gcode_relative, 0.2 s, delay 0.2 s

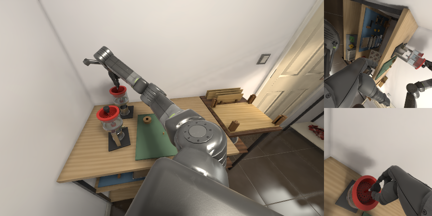R 598 -525 1136, 0 -1 -100, 56 -83 1, 14, tips 15 26 124, 15 64 126, 6 45 63, -10 43 56, -22 42 50. L 257 47 950, -4 -91 41, -30 41 86, 96, tips 15 12 123, 21 -106 124, 4 -106 125, -13 -107 122, -28 -104 102. Base. Head -63 41. Camera 30 -77 1481, 35 -68 -65, -89 -46 0

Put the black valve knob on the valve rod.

T1 G91 G1 X0.2 Y0.1 Z-1.5 A0.0 B0.0 C0.0 S0.4
